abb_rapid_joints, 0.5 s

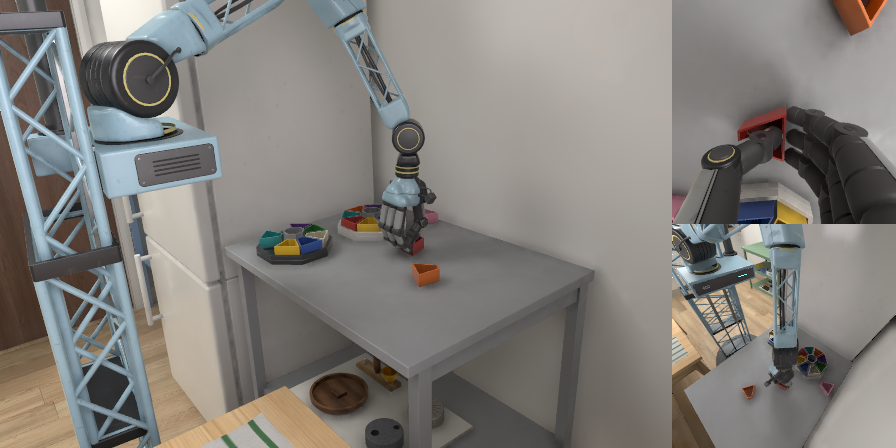R joints -17 61 -22 103 -135 -28 -37, 680 1 36, -5 0 -100, -100 -1 5, 3, tips 0 -13 176, 30 11 178, 0 13 178, -30 11 179. Torso joints 672. Camera -128 -1081 579, 46 82 -34, 86 -50 -6
MoveAbsJ [-17.3,61.4,-22.0,103.1,-134.6,-28.1,-37.0], vmax, fine, tool0;
g_MoveTo 2.9;
Set_thumb [0.0,-13.2,176.2];
Set_index [30.3,10.6,178.3];
Set_middle [0.0,13.0,177.8];
Set_ring [-30.3,10.8,178.6];
Set_torso [672.1];

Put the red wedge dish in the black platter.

MoveAbsJ [-19.8,56.5,-24.6,106.5,-135.7,-30.3,-36.0], vmax, fine, tool0;
g_MoveTo 0.0;
Set_thumb [0.0,-5.2,173.4];
Set_index [30.3,5.5,177.1];
Set_middle [0.0,9.2,177.6];
Set_ring [-30.3,5.3,176.9];
